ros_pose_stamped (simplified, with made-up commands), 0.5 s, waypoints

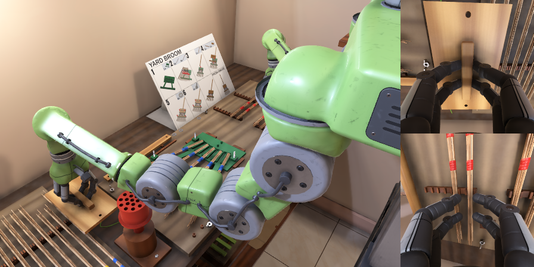R 450 -541 65, -22 0 -97, 97 1 -22, 17, tips 18 -16 147, 18 17 147, -18 16 146, -18 -16 147. L 610 330 94, 0 0 -100, 0 100 0, 12, tips 18 13 146, 18 -14 146, -18 -14 146, -18 13 146. Base. Camera -34 554 748, 52 -61 -60, -77 -64 -2
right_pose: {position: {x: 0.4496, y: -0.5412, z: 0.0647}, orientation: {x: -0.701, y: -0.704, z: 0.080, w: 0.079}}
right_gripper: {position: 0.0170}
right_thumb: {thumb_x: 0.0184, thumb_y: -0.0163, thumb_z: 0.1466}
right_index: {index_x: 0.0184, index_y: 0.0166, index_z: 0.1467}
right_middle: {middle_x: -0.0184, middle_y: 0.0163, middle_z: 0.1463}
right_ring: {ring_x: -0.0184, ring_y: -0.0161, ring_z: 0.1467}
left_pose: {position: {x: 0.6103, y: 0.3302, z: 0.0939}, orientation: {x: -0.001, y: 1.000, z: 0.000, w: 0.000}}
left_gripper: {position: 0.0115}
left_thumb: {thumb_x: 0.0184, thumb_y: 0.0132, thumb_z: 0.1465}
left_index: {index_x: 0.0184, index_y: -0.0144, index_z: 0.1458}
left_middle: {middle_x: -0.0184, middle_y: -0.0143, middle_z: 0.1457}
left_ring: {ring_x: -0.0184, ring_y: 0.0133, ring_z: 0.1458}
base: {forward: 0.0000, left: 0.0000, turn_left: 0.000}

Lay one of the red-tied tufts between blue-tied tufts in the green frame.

right_pose: {position: {x: 0.4505, y: -0.5630, z: 0.0497}, orientation: {x: -0.700, y: -0.705, z: 0.080, w: 0.078}}
right_thumb: {thumb_x: 0.0184, thumb_y: -0.0164, thumb_z: 0.1466}
right_index: {index_x: 0.0184, index_y: 0.0163, index_z: 0.1466}
right_middle: {middle_x: -0.0184, middle_y: 0.0164, middle_z: 0.1463}
right_ring: {ring_x: -0.0184, ring_y: -0.0162, ring_z: 0.1466}
left_pose: {position: {x: 0.6105, y: 0.3298, z: 0.0946}, orientation: {x: -0.001, y: 1.000, z: 0.000, w: 0.000}}
left_gripper: {position: 0.0004}
left_thumb: {thumb_x: 0.0184, thumb_y: -0.0082, thumb_z: 0.1360}
left_index: {index_x: 0.0174, index_y: 0.0157, index_z: 0.1298}
left_middle: {middle_x: -0.0194, middle_y: 0.0147, middle_z: 0.1297}
left_ring: {ring_x: -0.0194, ring_y: -0.0176, ring_z: 0.1279}
base: {forward: 0.0001, left: -0.0001, turn_left: 0.000}
